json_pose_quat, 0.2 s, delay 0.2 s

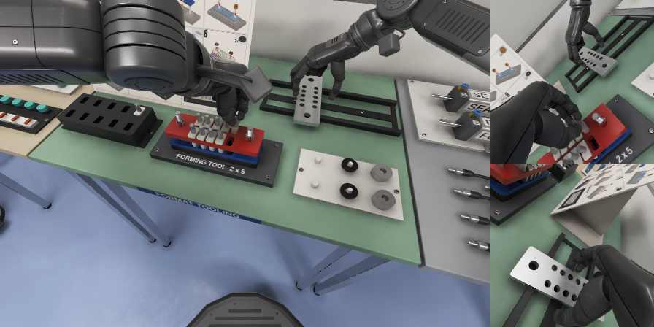R 627 -174 42, 0 0 -100, 28 96 0, 72, tips 15 3 124, 24 90 125, 6 90 125, -10 40 66, -22 39 60. L 472 18 106, 9 -4 -99, -89 45 -10, 2, tips 15 -38 124, 24 -56 125, 6 -53 125, -10 -42 61, -22 -40 55. Camera 161 -1 395, 58 0 -82, 0 -100 0
{"right": {"position": [0.627, -0.174, 0.042], "rotation": [0.001, -0.143, -0.990, -0.002], "gripper": 0.072, "thumb": [0.015, 0.003, 0.124], "index": [0.024, 0.090, 0.125], "middle": [0.006, 0.090, 0.125], "ring": [-0.010, 0.040, 0.066], "little": [-0.022, 0.039, 0.060]}, "left": {"position": [0.472, 0.018, 0.106], "rotation": [0.027, -0.522, 0.852, -0.043], "gripper": 0.002, "thumb": [0.015, -0.038, 0.124], "index": [0.024, -0.056, 0.125], "middle": [0.006, -0.053, 0.125], "ring": [-0.010, -0.042, 0.061], "little": [-0.022, -0.040, 0.055]}}

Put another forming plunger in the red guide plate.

{"right": {"rotation": [0.001, -0.143, -0.990, -0.001], "little": [-0.021, 0.039, 0.060]}, "left": {"position": [0.472, 0.018, 0.089], "gripper": 0.000, "thumb": [0.015, -0.041, 0.123], "index": [0.023, -0.053, 0.124], "middle": [0.006, -0.052, 0.124], "little": [-0.021, -0.040, 0.055]}}
